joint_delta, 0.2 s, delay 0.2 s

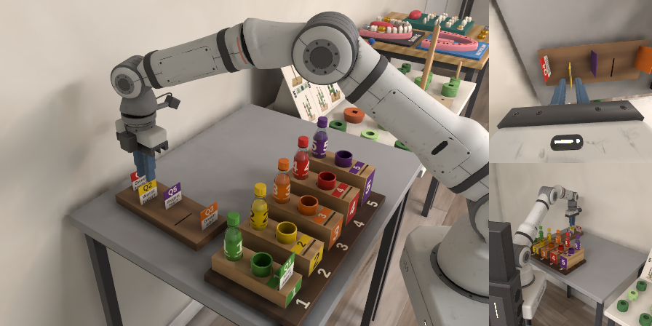R joints 14 50 61 0 68 -70, 731 -168 877, 1 0 -100, -82 57 -1, 18. Torso joints 399. Base. Camera 471 610 1417, 5 -84 -54, -100 -6 1

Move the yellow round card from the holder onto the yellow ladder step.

R499515509500476501500
